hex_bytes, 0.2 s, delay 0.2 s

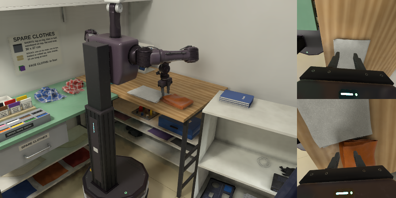R 149 791 1753, 10 99 8, 76 -13 64, 45. L -129 724 1904, 24 96 12, 63 -24 74, 44. Base. Camera 1661, 1 43 90, 100 -2 0

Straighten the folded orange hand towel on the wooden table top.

8057E489B7D080881A9E9800800800800800800999800800800
